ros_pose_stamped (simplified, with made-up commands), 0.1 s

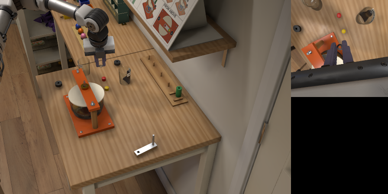R 655 88 160, 6 21 -97, 97 -23 1, 14. Base. Camera 344 -1037 1028, 30 68 -67, 92 -40 2
pose: {position: {x: 0.6554, y: 0.0879, z: 0.1601}, orientation: {x: -0.778, y: -0.618, z: -0.092, w: 0.065}}
gripper: {position: 0.0142}
base: {forward: 0.0000, left: 0.0000, turn_left: 0.000}

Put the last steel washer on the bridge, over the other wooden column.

pose: {position: {x: 0.6019, y: 0.1033, z: 0.1711}, orientation: {x: -0.728, y: -0.677, z: -0.083, w: 0.076}}
gripper: {position: 0.0103}
base: {forward: 0.0001, left: 0.0001, turn_left: 0.000}
